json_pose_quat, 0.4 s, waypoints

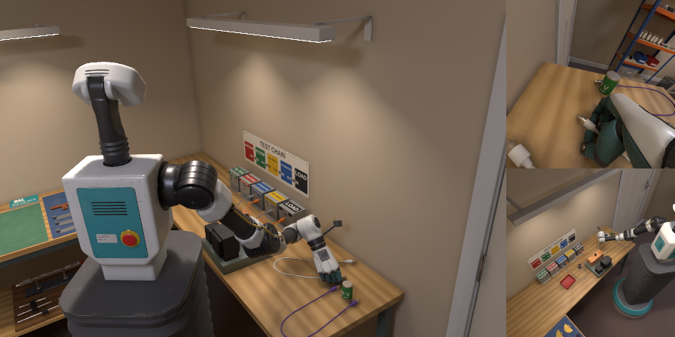R 315 -581 -5, 8 -30 -95, -97 -26 0, 5, tips 18 31 106, 19 60 108, 6 43 74, -10 40 66, -21 40 59. Base. Camera -875 -427 997, 91 10 -41, 8 -99 -6
{"arm": {"position": [0.315, -0.581, -0.005], "rotation": [0.094, 0.783, -0.602, 0.125], "gripper": 0.005, "thumb": [0.018, 0.031, 0.106], "index": [0.019, 0.060, 0.108], "middle": [0.006, 0.043, 0.074], "ring": [-0.010, 0.040, 0.066], "little": [-0.021, 0.040, 0.059]}, "base": [0.000, 0.000, 0.000]}

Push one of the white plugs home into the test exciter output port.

{"arm": {"position": [0.314, -0.580, -0.007], "rotation": [0.094, 0.783, -0.602, 0.123], "gripper": 0.000, "thumb": [0.019, 0.046, 0.099], "index": [0.021, 0.046, 0.100], "middle": [0.006, 0.044, 0.070], "ring": [-0.010, 0.040, 0.062], "little": [-0.021, 0.040, 0.056]}}
